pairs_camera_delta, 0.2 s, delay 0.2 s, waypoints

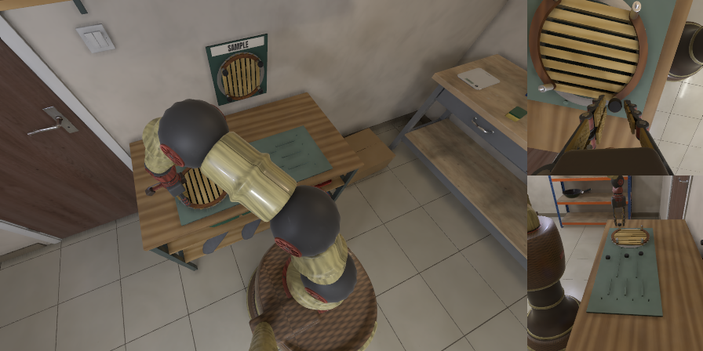R -343 102 937, -1 50 86, 60 69 -40, 37. Camera 938, 1 -51 -86

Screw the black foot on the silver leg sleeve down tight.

position x=+0 y=+1 z=+0 rotation rx=+0.4 ry=-26.4 rz=-45.5
